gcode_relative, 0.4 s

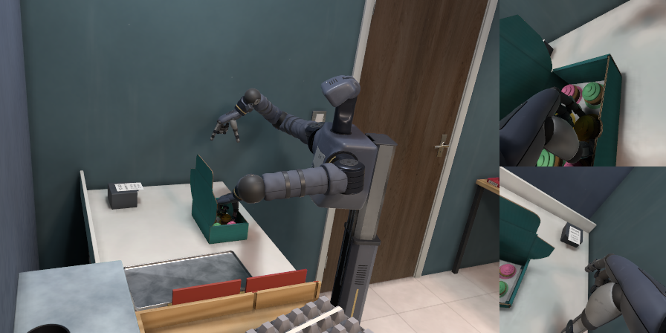R 466 -308 316, 0 0 -100, 100 0 0, 71, tips 15 -12 123, 15 104 124, 6 43 75, -10 40 66, -22 39 60. L 441 -94 41, 0 0 -100, -82 57 0, 24, tips 15 -19 124, 15 -73 125, 7 -44 69, -10 -41 61, -21 -40 55. Base. Camera 567 1614 932, -11 -93 -36, -99 8 10

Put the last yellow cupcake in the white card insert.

T1 G91 G1 X0.0 Y0.0 Z0.0 A0.0 B0.0 C0.0 S45.3
T1 M100 (thumb) 0.0 13.5 0.7
T1 M100 (index) 0.0 -17.7 -0.8
T2 G91 G1 X0.0 Y0.0 Z0.0 A0.0 B0.0 C0.0 S28.9
T2 M100 (thumb) 0.5 5.6 0.8
T2 M100 (index) -0.4 -6.4 0.6
